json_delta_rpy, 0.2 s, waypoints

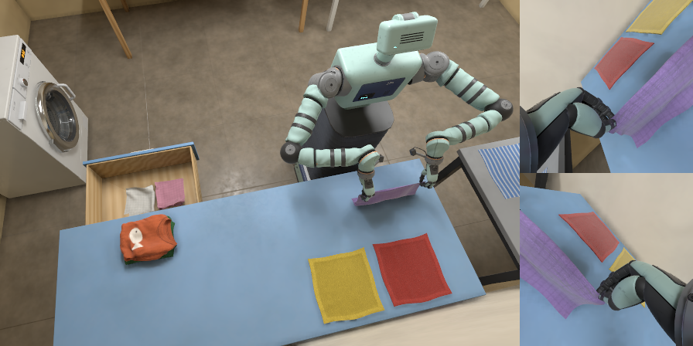R 481 -142 926, -5 0 -100, 100 1 -5, 0, tips 11 39 102, 19 42 104, 3 46 105. L 479 121 927, -5 0 -100, -100 0 5, 0, tips 14 -36 103, 17 -48 105, 4 -48 104. Base. Camera 857 -675 2147, -42 9 -90, 21 98 0

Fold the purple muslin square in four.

{"right": {"position": {"x": 13.8, "y": -0.1, "z": -13.6}, "rotation": {"roll": 0.0, "pitch": 1.6, "yaw": 0.0}, "thumb": {"thumb_x": 5.7, "thumb_y": 23.1, "thumb_z": -13.9}, "index": {"index_x": -2.9, "index_y": -15.6, "index_z": -8.8}, "middle": {"middle_x": 0.7, "middle_y": -10.7, "middle_z": -5.4}}, "left": {"position": {"x": 13.8, "y": 1.0, "z": -13.6}, "rotation": {"roll": 0.0, "pitch": 1.6, "yaw": 0.0}, "thumb": {"thumb_x": 0.7, "thumb_y": -11.8, "thumb_z": -5.0}, "index": {"index_x": -0.5, "index_y": 9.1, "index_z": -3.5}, "middle": {"middle_x": 0.1, "middle_y": 2.6, "middle_z": -1.1}}, "base": {"forward": 0.1, "left": 0.1, "turn_left": 0.0}}
